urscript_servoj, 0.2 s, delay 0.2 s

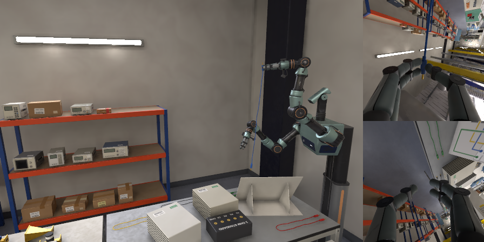R joints 40 -2 100 23 -111 -78, 626 -133 316, 42 39 -82, -13 92 37, 24, tips 0 -21 145, 12 20 146, -12 20 146. L joints 121 5 66 14 -103 -90, 551 240 997, 98 -18 -9, 18 98 0, 5, tips 0 11 144, 12 -11 146, -12 -11 146. Torso joints 823. Base. Camera 921 1788 939, 13 -97 -19, -99 -12 -2
servoj([0.6966, -0.0350, 1.7486, 0.3945, -1.9384, -1.3639]) # right
rq_move(206) # right
set_thumb([0.000, -0.021, 0.145]) # right
set_index([0.012, 0.020, 0.146]) # right
set_middle([-0.012, 0.020, 0.146]) # right
servoj([2.1138, 0.0809, 1.1576, 0.2499, -1.7922, -1.5789]) # left
rq_move(244) # left
set_thumb([0.000, 0.011, 0.144]) # left
set_index([0.012, -0.011, 0.146]) # left
set_middle([-0.012, -0.011, 0.146]) # left
set_torso([0.823])
set_base([0.000, 0.000, 0.0000])

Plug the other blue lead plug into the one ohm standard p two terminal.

servoj([0.6960, -0.0323, 1.7485, 0.3980, -1.9375, -1.3629]) # right
set_thumb([0.000, -0.021, 0.146]) # right
set_index([0.012, 0.020, 0.147]) # right
set_middle([-0.012, 0.020, 0.147]) # right
servoj([2.1144, 0.0785, 1.1568, 0.2472, -1.7920, -1.5785]) # left
rq_move(255) # left
set_thumb([0.000, -0.009, 0.133]) # left
set_index([0.012, 0.009, 0.136]) # left
set_middle([-0.012, 0.007, 0.137]) # left
set_base([0.004, -0.078, 0.0980])
